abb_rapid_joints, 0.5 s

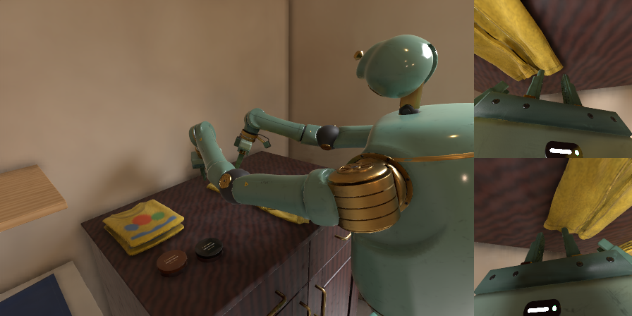R joints 86 0 -42 41 81 -101 20, 711 -55 62, 28 28 -92, -64 77 4, 35. L joints 83 5 -38 47 81 -106 20, 710 94 62, 28 -28 -92, 63 77 -4, 34. Torso joints 272. Base. Camera -73 672 487, 69 -64 -35, -70 -72 -6
T_ROB_R: MoveAbsJ [85.6,0.4,-41.9,41.4,80.7,-101.5,20.2], vmax, fine, tool0;
T_ROB_R: g_MoveTo 34.5;
T_ROB_L: MoveAbsJ [82.8,4.9,-38.1,47.0,81.3,-105.6,20.2], vmax, fine, tool0;
T_ROB_L: g_MoveTo 34.0;
Set_torso [272.4];
Set_base [0.0,0.0,0.0];

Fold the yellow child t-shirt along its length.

T_ROB_R: MoveAbsJ [81.8,1.7,-42.7,44.2,76.1,-94.5,22.3], vmax, fine, tool0;
T_ROB_L: MoveAbsJ [78.7,6.6,-38.3,50.3,77.2,-99.1,21.6], vmax, fine, tool0;
Set_base [-0.1,0.0,0.0];
